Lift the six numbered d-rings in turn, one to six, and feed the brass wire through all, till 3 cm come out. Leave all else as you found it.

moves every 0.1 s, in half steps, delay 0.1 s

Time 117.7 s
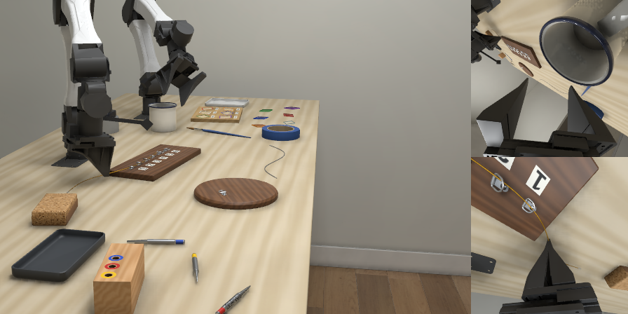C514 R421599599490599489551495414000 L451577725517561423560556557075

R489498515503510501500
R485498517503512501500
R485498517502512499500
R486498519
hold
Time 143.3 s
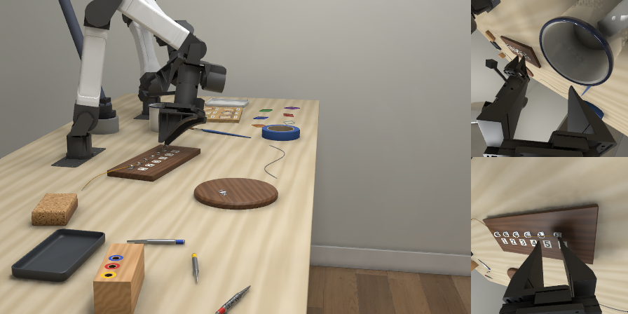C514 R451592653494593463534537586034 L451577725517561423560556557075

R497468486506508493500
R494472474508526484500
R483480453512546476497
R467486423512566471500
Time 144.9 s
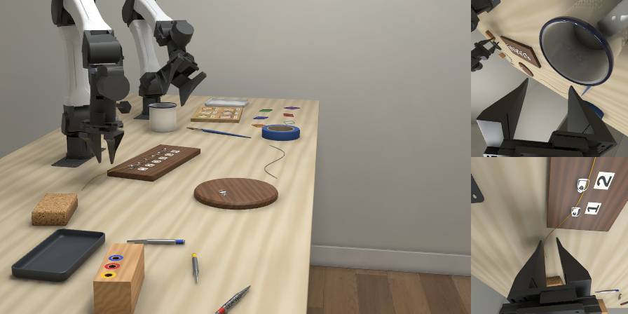C514 R421592601494598481599505491025 L451577725517561423560556557075

R488512444498530486500
hold
hold
R513498478
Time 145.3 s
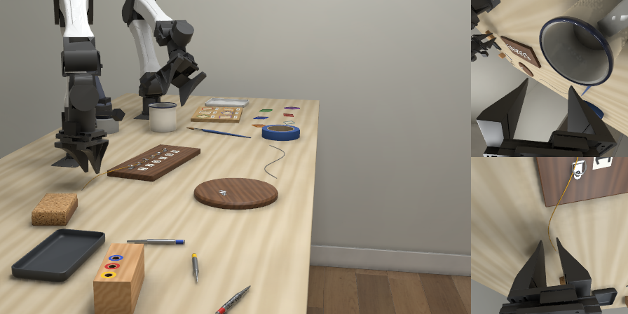C514 R414595591494599484595500468025 L451577725517561423560556557075

hold
R511498478
R505510481496498495500
R502524484498492494500
R501532487
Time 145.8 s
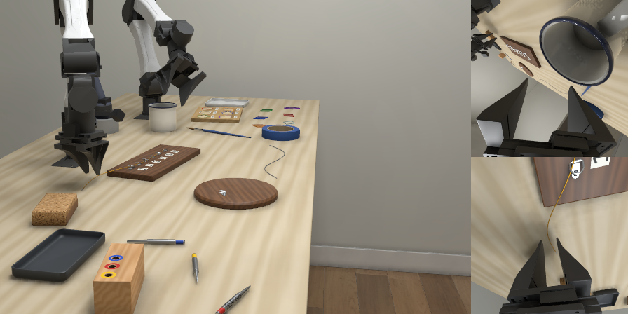C514 R415596591495599485594499467025 L451577725517561423560556557075

R499538492501492497500
R498538501
R499536507506494498500
R499532507504494500500
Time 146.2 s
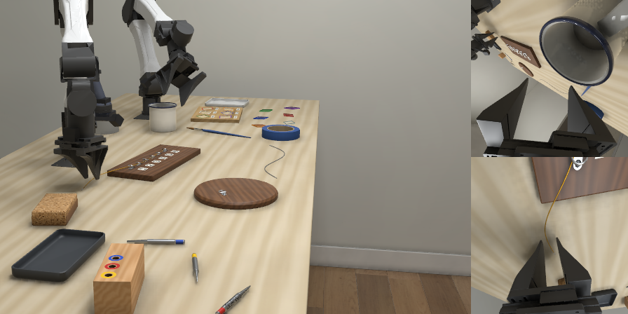C514 R414598589496598483595499469025 L451577725517561423560556557075

R497528508505494502500
hold
hold
hold
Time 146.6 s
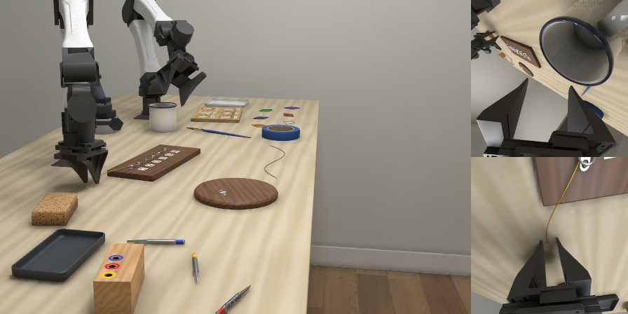C514 R414601590495599484596500471025 L451577725517561423560556557075

R499516507503496501475
hold
hold
hold
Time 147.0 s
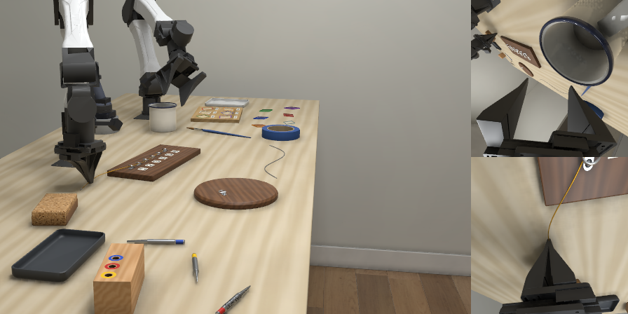C514 R414601590495599484596501471000 L451577725517561423560556557075

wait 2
R508500510500490500500
R518488512499482503500
R527490513502474504500
R537496511505466507500
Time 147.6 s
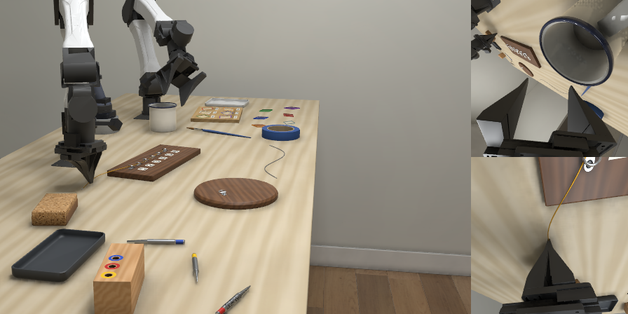C514 R414601590495599484597501474000 L451577725517561423560556557075

R538496508505464507500
R538494504503464507500
R536496505503466507500
R534494510501470508500
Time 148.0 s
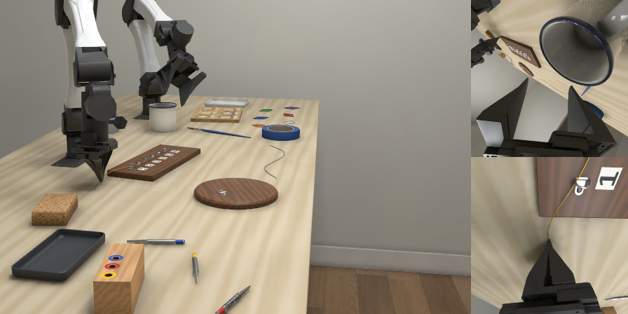C514 R421600592496599484599503490000 L451577725517561423560556557075

R528488515499474507500
R521482515495480504500
R511482511
hold
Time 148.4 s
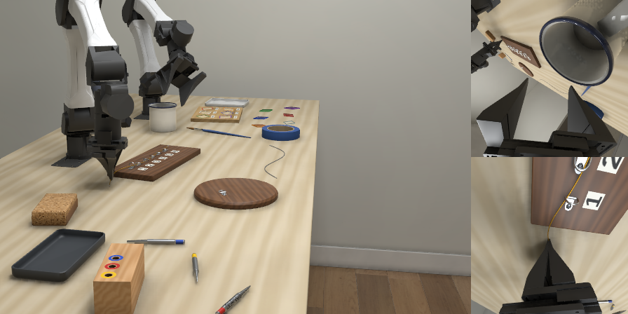C514 R426600594497599484600503501000 L451577725517561423560556557075

hold
hold
R494488502
R494488502497496503518
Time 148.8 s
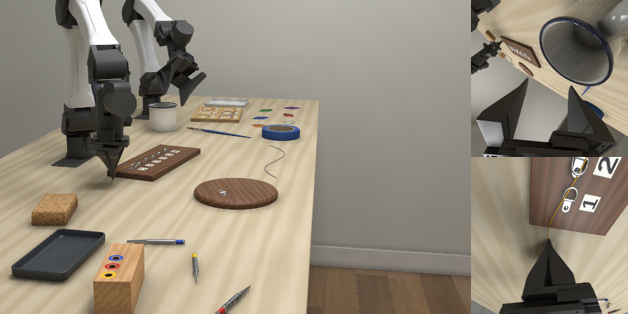C514 R427599594497598483600503502000 L451577725517561423560556557075

hold
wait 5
R496486502
R495480504499500503500
R495470509503502501500
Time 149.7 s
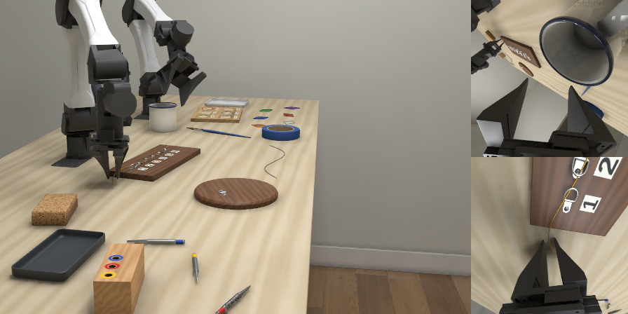C514 R426599595497599483600503503018 L451577725517561423560556557075

R492456512503498501500
R493440505501494502507
R507414484488484496500
R521392461474474489507
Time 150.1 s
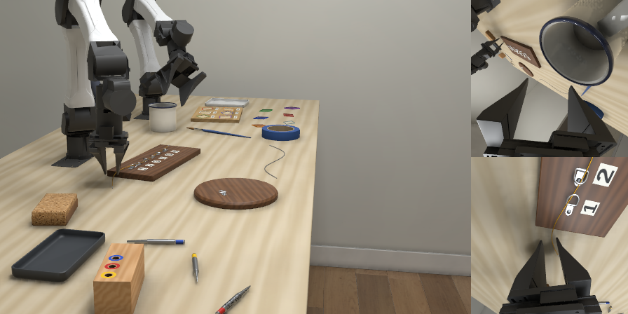C514 R425596596496599486600505503025 L451577725517561423560556557075

R535374443453464480500
R545364434437458474506
R542372444434452475500
R540386449431450478504
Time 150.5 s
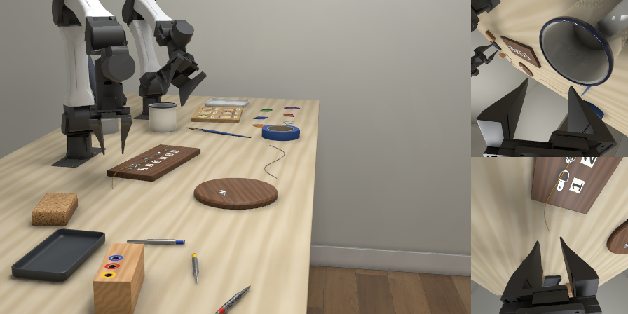C514 R429583591505596471599499513038 L451577725517561423560556557075

R536394455432452482500
R531404464434456486500
R523422478444462490500
R519440488454470493503
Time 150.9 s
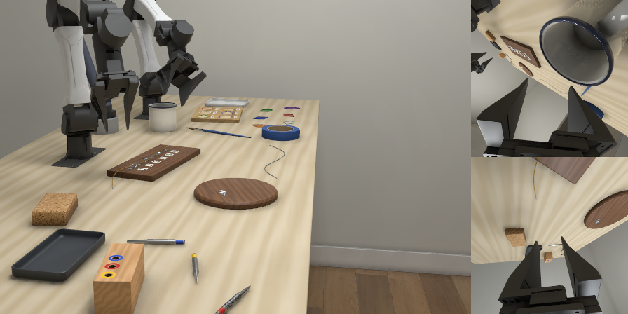C514 R433567585521581446594497533042 L451577725517561423560556557075

R514458492466476496500
R511472495475482497500
hold
hold
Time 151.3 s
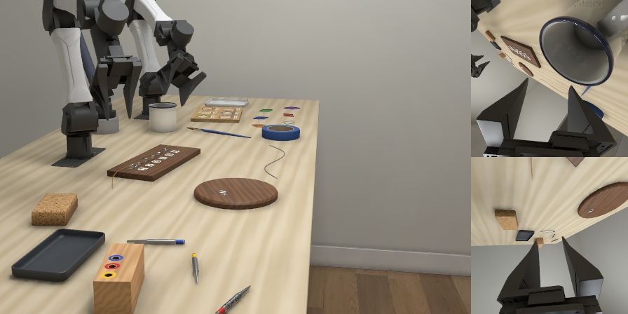C514 R434559584530569435590502544045 L451577725517561423560556557075

hold
hold
hold
hold
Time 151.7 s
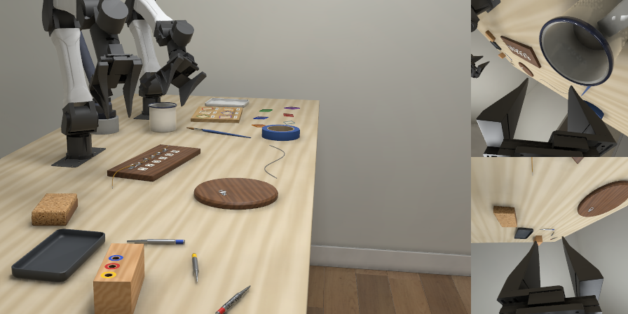C514 R434558583531568434589503545045 L451577725517561423560556557075

hold
hold
hold
hold
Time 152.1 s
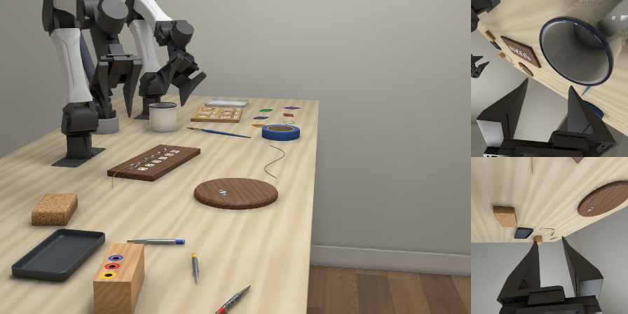C514 R434558583531568434589503545045 L451577725517561423560556557075

hold
hold
hold
hold
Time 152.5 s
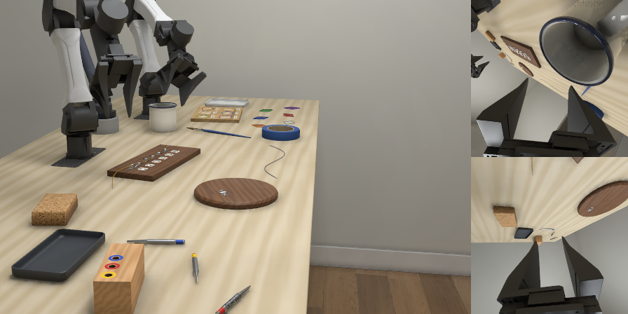C514 R434558583531568434589503545045 L451577725517561423560556557075

done
